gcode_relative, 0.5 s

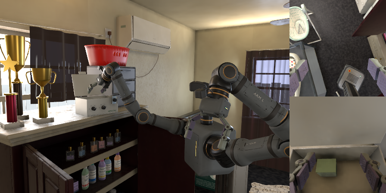R 628 -361 646, 43 -67 -61, -86 -51 -5, 83. L 304 464 554, 39 19 -90, 48 -88 2, 106. Camera 604 1057 762, -20 -97 -11, -98 20 1

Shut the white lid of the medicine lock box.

T1 G91 G1 X-28.1 Y-42.4 Z45.1 A-12.1 B-13.4 C2.0 S90.4
T2 G91 G1 X-0.5 Y0.1 Z0.1
